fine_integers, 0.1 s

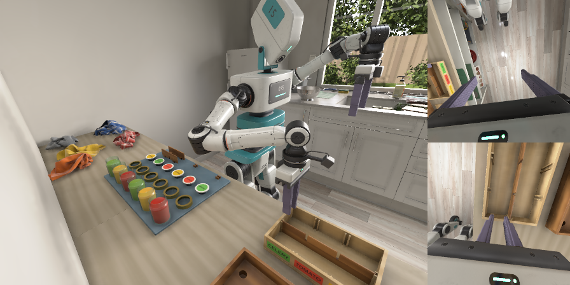R 429 -412 947, 2 -1 -100, 0 -100 1, 28. L 471 22 1181, 0 0 -100, 0 100 0, 128. Base. Camera 632 -908 1419, -68 61 -42, 69 72 -7
42878,-41232,94685,31334,19,269,2826,47137,2211,118102,24,-31407,23,12800,0,0,0

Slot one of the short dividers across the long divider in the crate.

37207,-39704,94585,31442,-4,91,2826,47142,2213,118100,25,-31423,11,12800,-19,1,0
